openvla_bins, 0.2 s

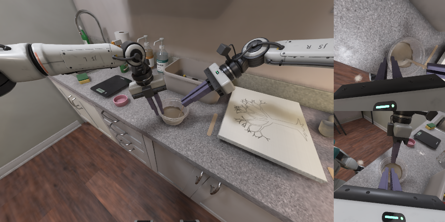R 74 -37 449, -71 51 48, -4 -71 70, 8. L -33 2 509, 26 66 70, 96 -27 -10, 14. Base. Head 0 45. Camera 414, 0 -71 -71

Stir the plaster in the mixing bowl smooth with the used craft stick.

129 109 148 128 128 128 0 128 128 128 128 128 128 0 128 128 128 128 128
